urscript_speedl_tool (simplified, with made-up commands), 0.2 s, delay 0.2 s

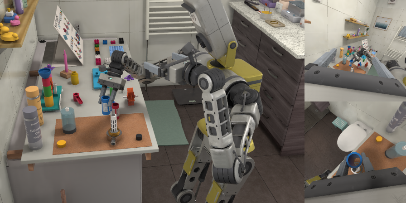R -187 809 1344, -27 79 -56, -90 0 44, 37. L 42 472 1050, -65 7 76, 76 0 65, 110. Base. Camera 1015, 1 51 86, 100 -2 0

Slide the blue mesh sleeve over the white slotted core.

right: speedl(in_tool([-0.031, -0.017, -0.007, -0.11, -0.03, 0.13]), a=5)
right: rq_move(179)
left: speedl(in_tool([0.000, 0.000, 0.000, 0.00, 0.00, 0.00]), a=5)
left: rq_move(0)
set_base([0.000, 0.000, 0.00])
